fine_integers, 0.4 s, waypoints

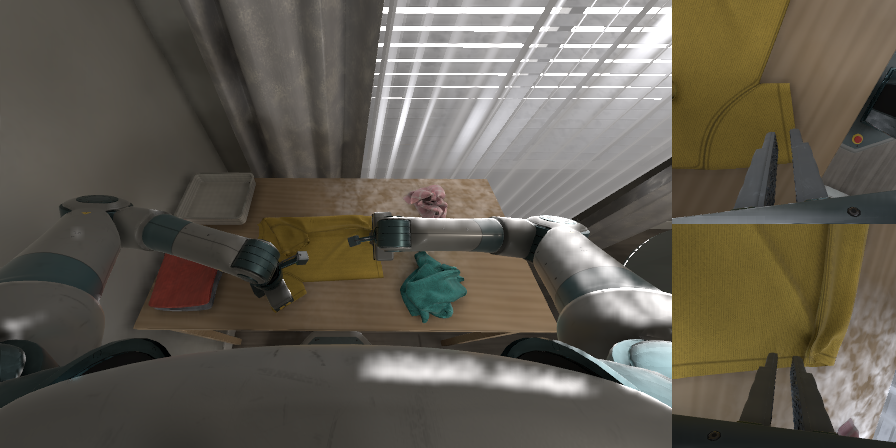R 490 -127 808, 45 0 -89, 89 2 45, 16. L 298 152 808, 0 0 -100, -84 -55 0, 16. Base. Head 0 57. Camera 124 0 1470, 54 0 -84, 0 -100 0
48972,-12666,80826,19378,19813,4653,1645,29808,15202,80788,27640,-14913,51,1592,0,0,0,-15,9994

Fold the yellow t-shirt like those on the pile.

39533,-13751,80433,21341,22602,511,1645,29800,15211,80797,27639,-14912,55,1592,-2,-4,-2,-6,9994
